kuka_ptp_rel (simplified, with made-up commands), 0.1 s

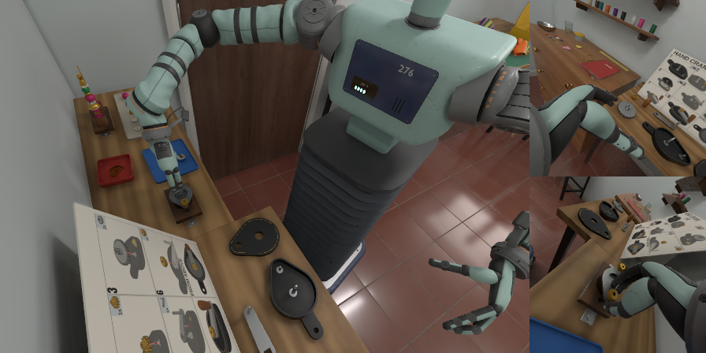R joints 56 68 -61 88 123 -58 -32, 513 -264 59, 0 -1 -100, 39 92 -1, 25, tips 12 21 104, 20 58 105, 5 58 105. L joints -51 83 19 144 1 -31 173, 339 322 154, 54 -71 -45, -72 -67 19, 81, tips 13 10 103, 18 -89 104, 3 -89 105. Torso joints 274. Base. Camera 682 184 601, -50 -42 -76, -71 70 8

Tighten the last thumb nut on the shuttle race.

R: PTP_REL {A1 1.95, A2 -3.76, A3 0.37, A4 -6.57, A5 6.13, A6 -11.67, A7 -8.23}
R: GRIP(24.9)
